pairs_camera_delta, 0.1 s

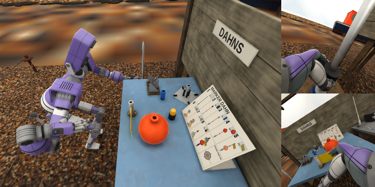R -332 134 741, 27 -26 92, 95 20 -23, 96, tips 15 -12 123, 21 106 124, 4 106 125, -13 107 122. L 21 -132 1688, 78 55 30, -22 69 -69, 47, tips 15 -14 125, 23 -76 126, 6 -76 124, -11 -43 56. Base. Camera 1658, -2 -71 -71

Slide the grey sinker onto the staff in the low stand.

R: position x=-1 y=+0 z=+0 rotation rx=+0.0 ry=+0.0 rz=+0.0 thumb thumb_x=+0 thumb_y=+0 thumb_z=+0 index index_x=+0 index_y=+0 index_z=+0 ring ring_x=+0 ring_y=+0 ring_z=+0 | L: position x=+0 y=+17 z=+17 rotation rx=+0.1 ry=+0.0 rz=-0.3 grip=-15 thumb thumb_x=+6 thumb_y=-41 thumb_z=-13 index index_x=-1 index_y=+20 index_z=-4 middle middle_x=+0 middle_y=+20 middle_z=-7 ring ring_x=+0 ring_y=+0 ring_z=+0
